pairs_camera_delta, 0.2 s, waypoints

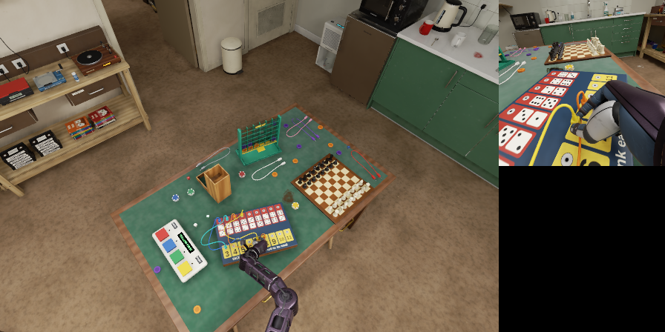R 43 377 1463, -19 -15 97, 97 -21 16, 1, tips 12 28 104, 14 46 105, 5 38 53, -8 34 48, -18 34 44. Base. Camera 1472, 0 -59 -81

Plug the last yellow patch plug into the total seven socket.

position x=-1 y=-5 z=-7 rotation rx=+0.1 ry=+0.0 rz=+0.0 grip=-1 thumb thumb_x=+5 thumb_y=+28 thumb_z=-13 index index_x=+6 index_y=-27 index_z=-16 middle middle_x=+0 middle_y=-1 middle_z=+0 ring ring_x=+0 ring_y=+0 ring_z=+0 little little_x=+0 little_y=+0 little_z=+0 | base forward=+0 left=+0 turn_left=+0.0
